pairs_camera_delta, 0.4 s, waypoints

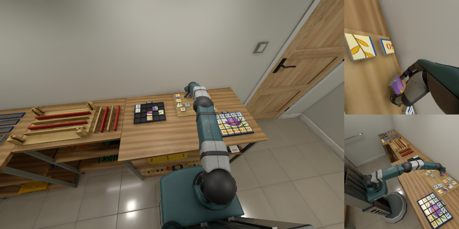R 167 -192 1141, 34 46 82, -44 -70 57, 30, tips 15 15 124, 15 78 125, 7 43 74. Base. Head -8 51. Camera 796, 0 -63 -78

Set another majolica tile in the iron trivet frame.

position x=+0 y=+1 z=+1 rotation rx=+0.0 ry=+0.1 rz=+0.0 grip=-20 thumb thumb_x=+0 thumb_y=+5 thumb_z=+0 index index_x=+0 index_y=-6 index_z=+0 middle middle_x=-1 middle_y=+0 middle_z=+0 | base forward=+0 left=+0 turn_left=+0.1 | head pan=+0.0 tilt=-0.1
